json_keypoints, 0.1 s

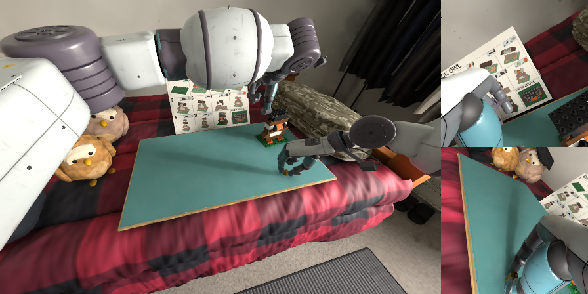R 562 -314 49, 6 10 -99, 53 84 12, 3, tips 22 42 154, 24 76 155, 9 55 93. L 763 -243 209, 7 1 -100, -97 -22 -7, 38, tips 22 -18 143, 22 -98 145, 9 -54 93. Camera 262 -13 482, 73 -12 -68, -16 -99 0
{"right": {"points": [554.9, -326.4, 168.1, 556.3, -323.8, 47.6, 568.4, -304.9, 50.3], "thumb": [21.7, 42.1, 153.8], "index": [24.0, 75.8, 155.0], "middle": [8.8, 54.5, 93.3]}, "left": {"points": [754.8, -243.7, 328.5, 735.2, -248.9, 206.8, 791.4, -236.2, 210.9], "thumb": [22.1, -18.2, 143.0], "index": [22.3, -98.4, 145.0], "middle": [8.8, -54.2, 92.6]}}

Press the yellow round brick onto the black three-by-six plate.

{"right": {"points": [555.1, -326.3, 167.7, 557.1, -322.8, 47.4, 567.7, -306.1, 49.7], "thumb": [22.2, 48.5, 151.3], "index": [24.5, 70.9, 153.5], "middle": [8.8, 54.0, 90.3]}, "left": {"points": [750.9, -194.2, 330.9, 727.1, -199.8, 210.0, 783.3, -187.2, 212.1], "thumb": [21.8, -18.7, 143.3], "index": [22.3, -98.6, 145.1], "middle": [8.8, -54.2, 92.3]}}
